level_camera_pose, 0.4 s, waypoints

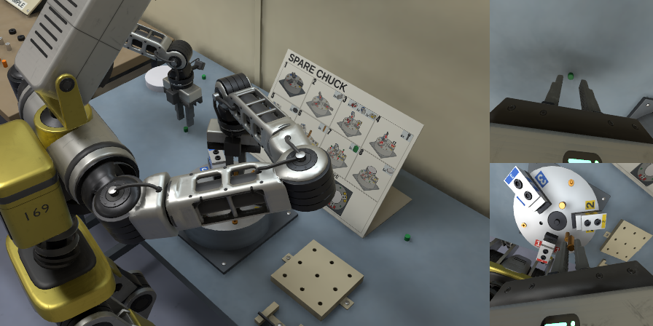R -25 844 894, 1 100 -1, 99 -1 -14, 13. L -176 986 1257, 0 100 0, 70 0 -72, 32. Base. Camera 1032, 0 68 74, 100 1 0
R494711473501600499599499486013 L456746564500600500570500428032 B500500500

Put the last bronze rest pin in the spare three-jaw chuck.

R477722484500600500597500523000
